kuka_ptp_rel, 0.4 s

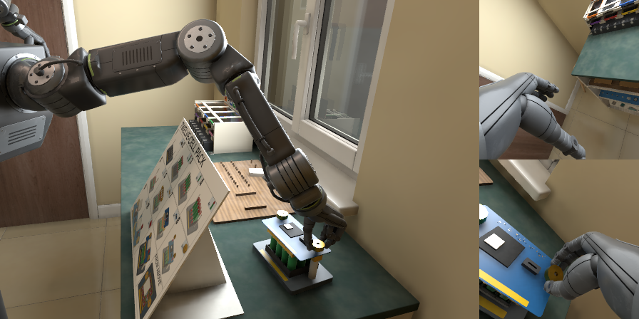R joints 139 62 95 79 -81 -52 -109, 110 -765 99, 1 0 -100, 67 -74 1, 22, tips 13 21 105, 20 55 105, 5 56 105, -8 35 48, -18 35 43. L joints -11 129 31 126 99 -57 59, 447 228 348, 0 0 -100, -100 0 0, 81, tips 13 10 103, 18 -89 104, 3 -90 105, -11 -90 102, -24 -88 86. Torso joints 702. Base. Camera -478 -746 500, 90 24 -38, 28 -96 6

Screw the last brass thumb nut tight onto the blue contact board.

R: PTP_REL {A1 1.42, A2 -2.71, A3 0.75, A4 5.22, A5 1.41, A6 1.49, A7 -3.48}
R: GRIP(30.3)
R: SET_thumb({thumb_x -0.5, thumb_y -4.8, thumb_z 0.3})
R: SET_index({index_x 0.2, index_y 5.9, index_z 0.0})
R: SET_middle({middle_x 0.1, middle_y 4.8, middle_z -0.1})
R: SET_ring({ring_x 0.1, ring_y 0.4, ring_z 1.2})
R: SET_little({little_x -0.3, little_y 0.5, little_z 1.0})
L: PTP_REL {A1 -0.17, A2 -0.05, A3 -0.15, A4 0.08, A5 -0.29, A6 0.19, A7 0.14}
SET_torso({t1 1.5})
